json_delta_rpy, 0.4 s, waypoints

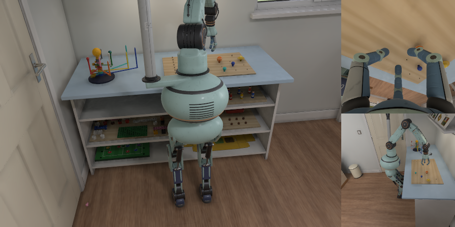R 440 -211 904, 0 1 -100, -5 -100 -1, 47, tips 0 -31 147, 27 16 146, -27 16 147. Base. Camera -1275 254 1536, 84 -9 -54, -14 -99 -5

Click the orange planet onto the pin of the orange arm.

{"arm": {"position": {"x": 14.4, "y": -76.8, "z": -28.1}, "rotation": {"roll": -0.5, "pitch": -0.3, "yaw": 0.5}, "thumb": {"thumb_x": 0.0, "thumb_y": 0.2, "thumb_z": 0.0}, "index": {"index_x": 0.0, "index_y": 0.1, "index_z": -0.1}, "middle": {"middle_x": -0.1, "middle_y": 0.1, "middle_z": -0.1}}}
